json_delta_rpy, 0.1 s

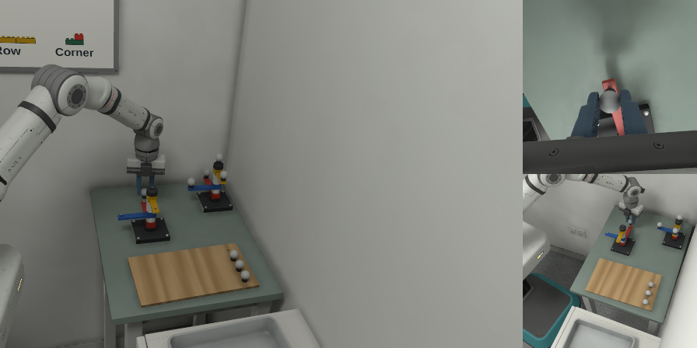R 457 506 78, -1 0 -100, 100 -1 -1, 23. Camera 438 -899 968, 23 84 -49, 97 -18 14

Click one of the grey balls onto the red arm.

{"arm": {"position": {"x": 0.6, "y": 0.6, "z": -3.0}, "rotation": {"roll": 0.4, "pitch": -0.1, "yaw": 0.0}, "grip": 0.00}}
